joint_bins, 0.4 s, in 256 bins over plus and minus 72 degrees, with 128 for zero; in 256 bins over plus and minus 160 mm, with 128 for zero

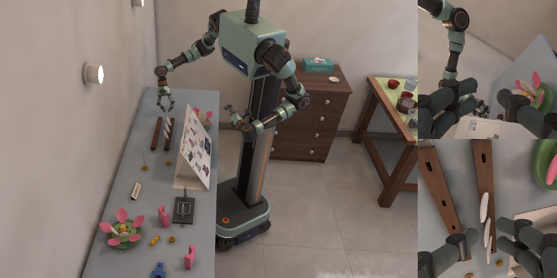R joints -16 41 90 68 -72 -151, 341 -361 933, 6 45 -89, -81 55 22, 18, tips 0 -18 146, 12 17 146, -12 17 147. L joints -42 2 115 85 -96 -79, 140 13 1097, -15 -99 -8, -46 14 -88, 20, tips 0 19 145, 12 -18 147, -12 -18 146. Torso joints 945. Base. Camera 1078 1291 2192, -42 -65 -64, -86 51 5

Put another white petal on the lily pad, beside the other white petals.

132 123 121 125 127 121 36 128 128 128 128 128 128 128 128 128 128 128 128 128 128 128 40 128 128 128 128 128 128 128 128 128 128 128 128 128
